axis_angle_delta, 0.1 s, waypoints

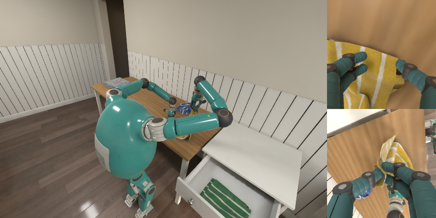R 443 -202 1144, 20 6 -98, -95 27 -18, 0, tips 0 -6 142, 12 8 145, -12 7 145. L 480 60 850, -3 -2 -100, 96 28 -3, 47, tips 0 32 145, 12 -32 147, -12 -31 147. Base. Camera -372 -624 1666, 63 58 -52, 70 -71 5

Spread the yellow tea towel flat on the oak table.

right position: -0.1 0.1 0.0; gripper: 0.0; thumb: 0.0 0.6 -0.3; index: 0.0 -0.6 -0.2; middle: 0.0 -0.5 -0.2
left position: 0.0 -0.7 -1.5; gripper: 4.7; thumb: 0.0 0.0 0.0; index: 0.0 0.0 0.1; middle: 0.0 0.0 0.0
base: 0.1 0.1 0.0
